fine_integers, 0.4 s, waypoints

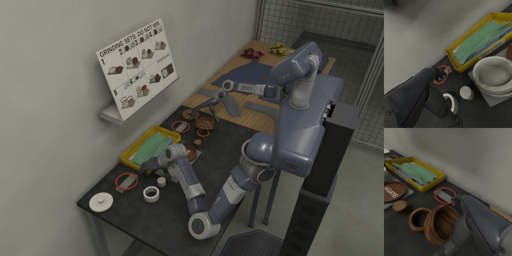R 555 -322 61, -10 38 -92, 97 26 0, 96, tips 15 -28 114, 21 121 115, 4 122 116, -13 122 112, -29 118 91. L 532 187 89, 0 0 -100, -100 0 0, 96, tips 15 17 120, 21 -111 121, 4 -111 123, -12 -112 119, -28 -108 99. Base. Camera -92 982 1170, 38 -68 -63, -87 -49 1
55462,-32158,6113,-17034,-22161,-3495,9600,1487,-2770,11376,2092,12125,11512,385,12169,11581,-1279,12210,11188,-2875,11792,9131,53166,18683,8926,22149,-22209,31,9600,1512,1729,12046,2100,-11078,12111,379,-11140,12267,-1248,-11154,11877,-2838,-10848,9942,0,0,0

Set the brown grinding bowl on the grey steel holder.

55323,-31881,5437,-17038,-22161,-3496,9600,1552,-2694,11393,2088,12130,11507,390,12173,11574,-1268,12199,11247,-2879,11796,9127,53181,24298,6900,22165,-22202,3,9600,1494,1813,11996,2103,-11084,12107,383,-11162,12251,-1242,-11159,11872,-2827,-10915,9899,24,3,-1
